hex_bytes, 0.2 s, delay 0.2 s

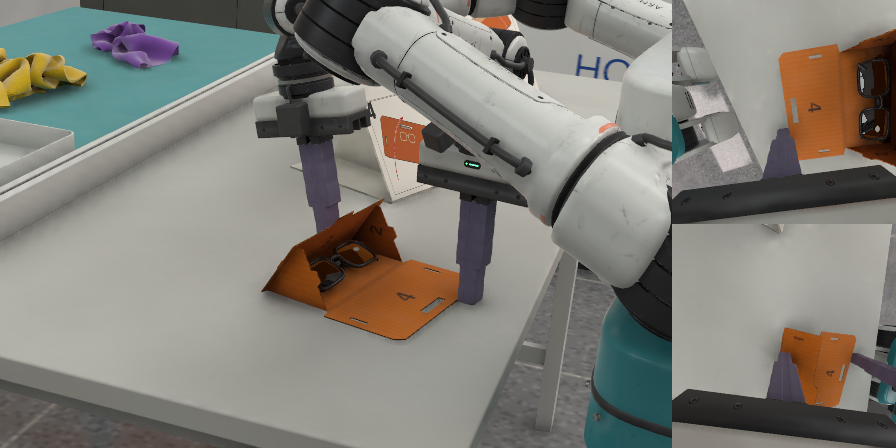R 20 482 1168, 21 97 -14, 81 -25 -52, 0. L 178 502 1069, 2 100 -2, -84 3 54, 0. Base. Camera 515, 2 37 93, 100 -6 0

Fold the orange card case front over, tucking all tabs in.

800800800800800800FFF7FF80D79D800800800FFF800800800
